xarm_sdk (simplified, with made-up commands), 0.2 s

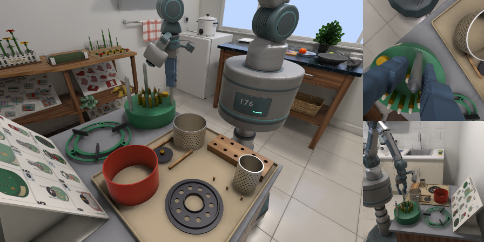R 326 -304 174, 0 0 -100, 95 31 0, 25. Base. Camera 917 19 454, -75 -35 -56, -43 90 2
arm.set_servo_cartesian([326.3, -303.6, 174.2, 180.0, 0.2, 108.3])
arm.set_gripper_position(233)
base.move(0.0, 0.0, 0.0)

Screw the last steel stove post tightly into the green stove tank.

arm.set_servo_cartesian([323.8, -298.3, 173.9, 179.8, -0.4, 138.8])
base.move(0.0, -0.1, 0.0)
